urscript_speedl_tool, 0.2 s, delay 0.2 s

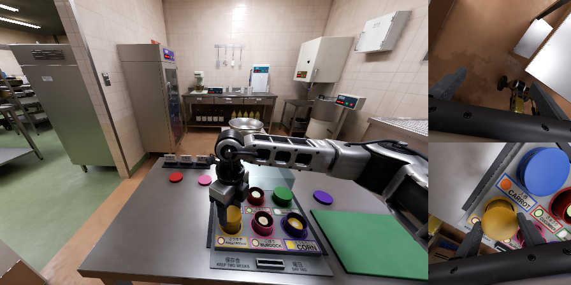R 46 356 269, 6 100 -5, 65 0 76, 59. L -445 211 147, -5 99 13, 95 1 33, 110. Base. Camera 430, 0 45 89, 100 0 0

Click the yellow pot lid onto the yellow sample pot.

speedl(in_tool([-0.007, 0.001, 0.007, -0.01, 0.19, 0.02]), a=5) # right
rq_move(138) # right
speedl(in_tool([0.000, 0.000, 0.000, 0.00, 0.00, 0.00]), a=5) # left
rq_move(0) # left
set_base([0.000, 0.000, 0.00])
